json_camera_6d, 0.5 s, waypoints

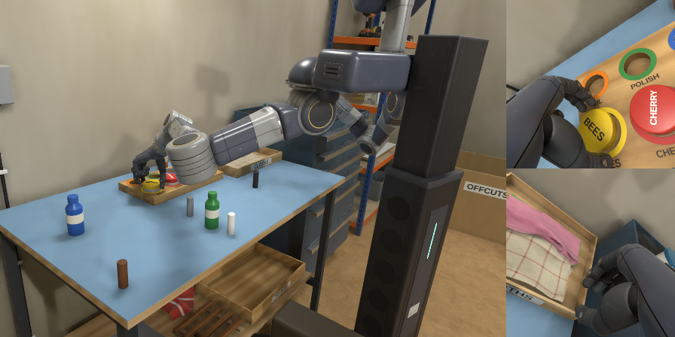R 117 -172 1509, -14 89 44, -75 -39 54, 24, tips 15 27 124, 21 66 125, 4 66 125, -12 67 122, -27 69 109. L -327 44 1156, -7 94 33, 91 19 -37, 66, tips 15 -6 124, 24 -87 125, 6 -87 125, -10 -41 65, -21 -39 59. Base. Camera 501, 7 -94 -33
{"right": {"position": [0.117, -0.172, 1.509], "rotation": [-0.651, 0.248, -0.717, -0.745, -0.387, 0.543], "gripper": 0.024, "thumb": [0.015, 0.027, 0.124], "index": [0.021, 0.066, 0.125], "middle": [0.004, 0.066, 0.125], "ring": [-0.012, 0.067, 0.122], "little": [-0.027, 0.069, 0.109]}, "left": {"position": [-0.327, 0.044, 1.156], "rotation": [0.410, -0.275, 0.870, 0.910, 0.191, -0.368], "gripper": 0.066, "thumb": [0.015, -0.006, 0.124], "index": [0.024, -0.087, 0.125], "middle": [0.006, -0.087, 0.125], "ring": [-0.010, -0.041, 0.065], "little": [-0.021, -0.039, 0.059]}, "base": [0.000, 0.000, 0.000]}

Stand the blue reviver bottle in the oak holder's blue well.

{"right": {"position": [0.117, -0.172, 1.509], "rotation": [-0.651, 0.247, -0.717, -0.745, -0.387, 0.543], "gripper": 0.024, "thumb": [0.015, 0.027, 0.124], "index": [0.021, 0.066, 0.125], "middle": [0.004, 0.066, 0.125], "ring": [-0.012, 0.067, 0.122], "little": [-0.027, 0.069, 0.109]}, "left": {"position": [-0.324, 0.006, 1.142], "rotation": [0.406, -0.276, 0.871, 0.911, 0.194, -0.363], "gripper": 0.067, "thumb": [0.015, -0.007, 0.124], "index": [0.024, -0.087, 0.125], "middle": [0.006, -0.088, 0.125], "ring": [-0.010, -0.040, 0.066], "little": [-0.021, -0.040, 0.059]}, "base": [0.000, 0.000, 0.000]}
